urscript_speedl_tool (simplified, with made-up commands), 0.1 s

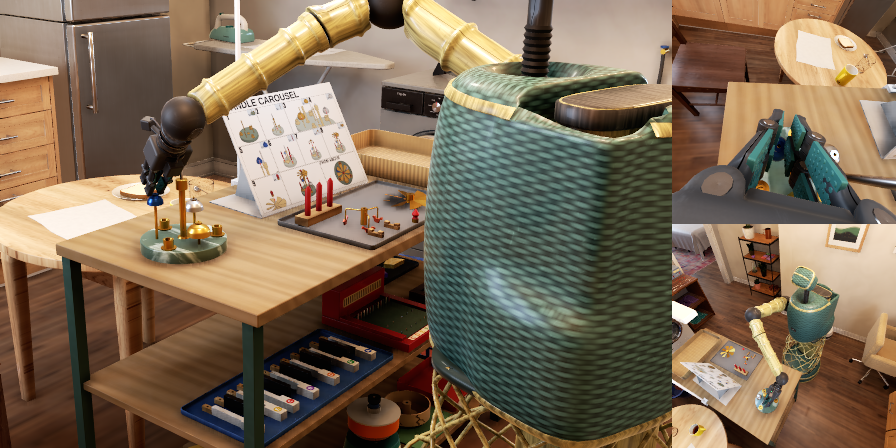R -382 551 1819, -40 73 56, 82 0 58, 13. Base. Camera 708, 1 33 94, 100 -2 0

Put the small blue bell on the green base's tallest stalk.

speedl(in_tool([-0.017, 0.001, 0.018, 0.00, 0.00, 0.00]), a=5)
rq_move(255)
set_base([0.000, 0.000, 0.00])
